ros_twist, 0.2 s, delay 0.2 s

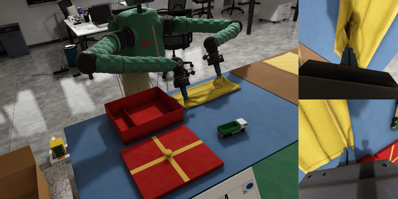R 705 -190 47, 46 -10 -88, 86 -20 47, 2. L 707 115 86, 46 -11 -88, -86 19 -47, 2. Camera 1488 -993 761, -70 48 -53, 62 78 -10

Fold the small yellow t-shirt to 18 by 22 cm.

right_twist: {linear: {x: -0.014, y: 0.004, z: -0.018}, angular: {x: -0.02, y: -0.13, z: 0.00}}
right_gripper: {position: 0.000}
left_twist: {linear: {x: -0.034, y: 0.007, z: -0.055}, angular: {x: -0.03, y: -0.13, z: 0.00}}
left_gripper: {position: 0.000}
